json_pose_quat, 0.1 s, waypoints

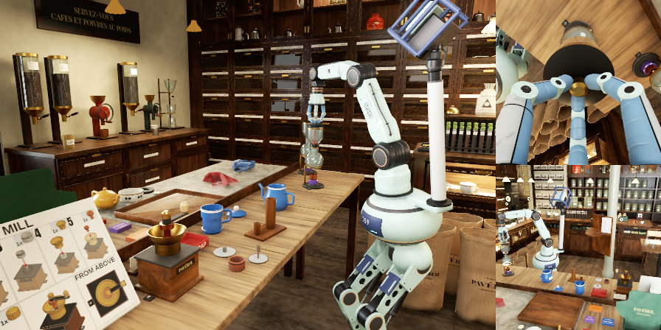R 82 -493 371, 2 0 -100, -48 -87 -1, 16, tips 0 -16 146, 15 9 146, -14 7 146. Base. Camera 991 1306 536, -27 -94 -20, -96 28 0
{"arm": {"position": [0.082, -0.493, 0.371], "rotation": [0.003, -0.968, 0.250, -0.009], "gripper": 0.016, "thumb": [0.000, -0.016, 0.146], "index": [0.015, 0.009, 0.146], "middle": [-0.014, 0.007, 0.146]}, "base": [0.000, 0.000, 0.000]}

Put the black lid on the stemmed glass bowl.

{"arm": {"position": [0.082, -0.493, 0.366], "rotation": [-0.003, -0.968, 0.250, -0.005], "gripper": 0.001, "thumb": [0.001, -0.004, 0.140], "index": [0.000, -0.001, 0.137], "middle": [-0.001, -0.001, 0.138]}, "base": [0.000, 0.000, -0.001]}
